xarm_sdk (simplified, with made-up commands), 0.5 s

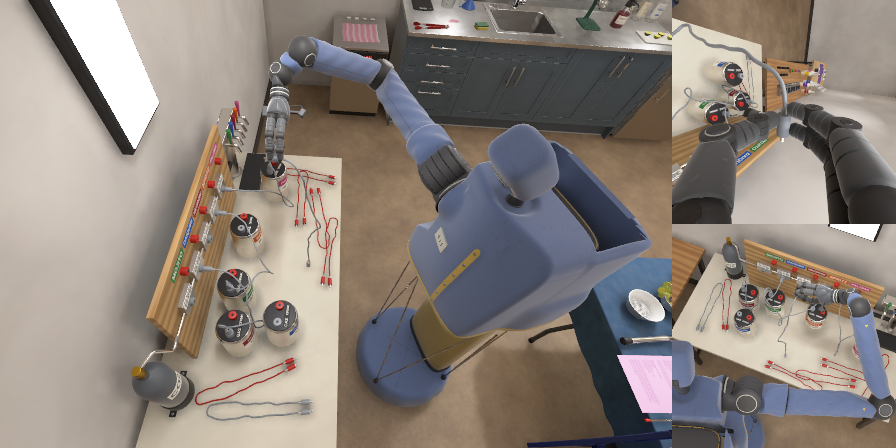R 561 -437 698, 27 82 -50, 16 47 87, 9, tips 0 -17 175, 15 12 178, -15 17 177. Base. Camera 657 349 1460, -21 -53 -82, -95 29 6
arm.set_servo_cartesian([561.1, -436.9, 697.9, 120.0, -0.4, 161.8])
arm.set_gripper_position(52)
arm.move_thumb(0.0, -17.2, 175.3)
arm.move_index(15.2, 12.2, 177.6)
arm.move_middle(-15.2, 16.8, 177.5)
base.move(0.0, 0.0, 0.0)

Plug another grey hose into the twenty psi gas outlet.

arm.set_servo_cartesian([560.7, -437.0, 680.9, 120.0, -0.5, 161.8])
arm.set_gripper_position(0)
arm.move_thumb(0.0, 6.3, 163.9)
arm.move_index(15.2, -6.2, 169.0)
arm.move_middle(-15.2, -1.8, 169.6)
base.move(-0.1, 0.0, 0.0)
